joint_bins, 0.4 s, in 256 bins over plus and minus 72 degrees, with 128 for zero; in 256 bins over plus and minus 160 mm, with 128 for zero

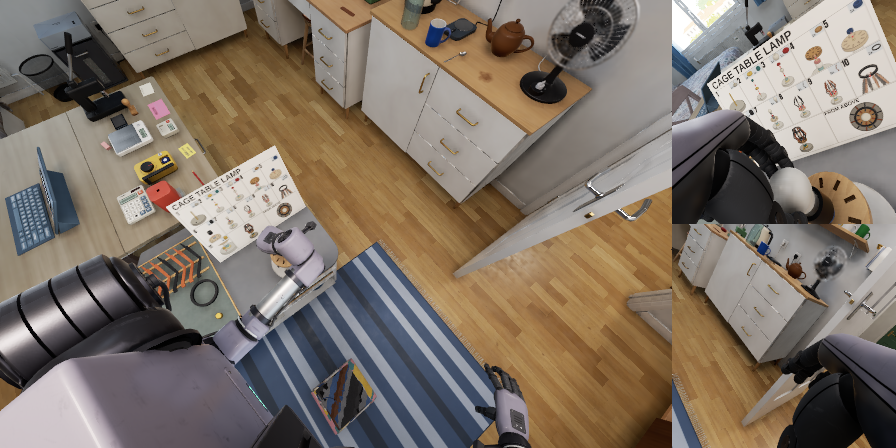R joints -20 30 97 59 -31 -36, 388 -375 158, 21 12 -97, 91 34 23, 96, tips 15 -12 123, 26 106 124, 5 106 125, -16 106 122, -40 102 103. L joints -18 -6 110 -42 -97 96, 261 350 226, -1 0 -100, 19 -98 0, 38, tips 15 -21 124, 23 -74 125, 5 -73 125, -11 -40 63, -27 -37 56. Torso joints 639. Base. Head 44 67. Camera 202 40 1008, 28 27 -92, 69 -72 0

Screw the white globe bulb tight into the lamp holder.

128 128 128 128 128 128 255 128 128 128 128 128 128 128 128 128 128 128 128 128 128 128 104 139 145 149 179 66 61 128 128 128 128 128 128 128 128 128 128 128 126 128 128 126 128 128 128 128 128 128
